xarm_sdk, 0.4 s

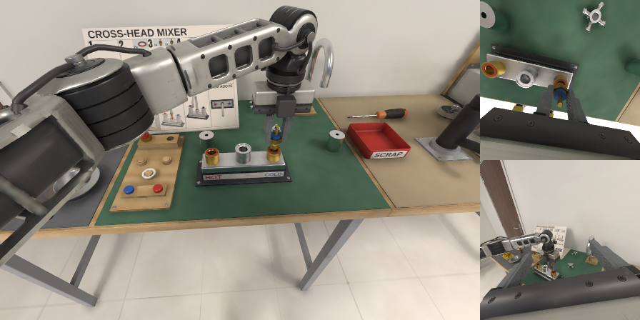R 335 -317 389, 79 62 -7, 62 -78 11, 110. L 498 -90 111, 0 0 -100, 5 -100 0, 25. Base. Head -1 44. Camera 122 -2 400, 72 -1 -69, -2 -100 0
right.set_servo_cartesian([334.9, -317.0, 389.0, 121.6, -82.4, 96.7])
right.set_gripper_position(850)
left.set_servo_cartesian([497.9, -89.6, 110.9, -180.0, -0.1, 2.8])
left.set_gripper_position(194)
base.move(0.0, 0.0, 0.0)
head.move(-1.0, 43.9)

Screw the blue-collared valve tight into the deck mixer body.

right.set_servo_cartesian([334.8, -317.0, 389.1, 121.5, -82.3, 96.8])
left.set_servo_cartesian([497.9, -90.0, 102.6, -180.0, -0.1, 3.0])
left.set_gripper_position(119)
